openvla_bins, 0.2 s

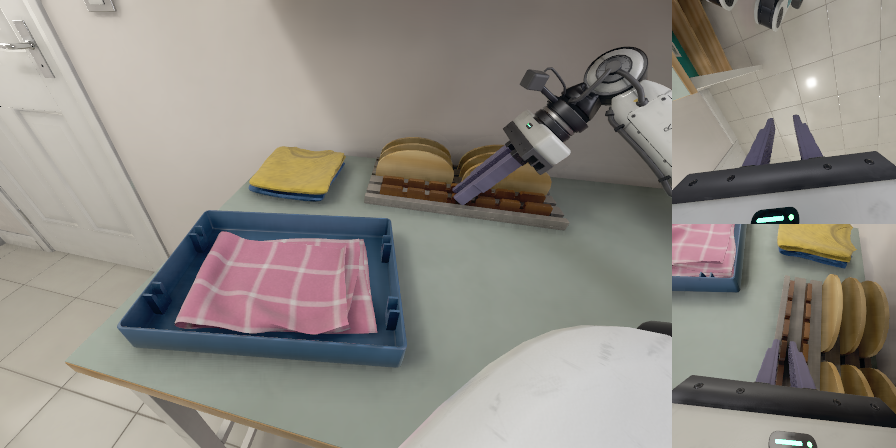R 248 -60 551, -56 56 61, 24 -60 77, 17. L -476 220 106, -8 66 75, -40 66 -63, 34. Base. Head -37 38. Camera 332, 0 -79 -61

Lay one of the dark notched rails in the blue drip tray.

128 128 128 128 128 128 0 128 128 128 128 128 128 69 128 128 128 128 128
